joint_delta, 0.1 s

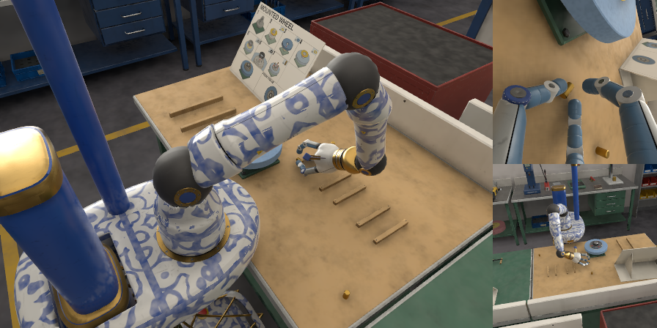R joints 17 58 11 100 53 59 -92, 486 136 28, -12 83 -55, 81 40 42, 23, tips 0 -19 146, 16 10 146, -17 9 146. Torso joints 590. Base. Camera -72 -432 759, 38 61 -70, 85 -53 0

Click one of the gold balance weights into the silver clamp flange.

R497507502498503493497501t500500500i500500500m501500500 B500500500
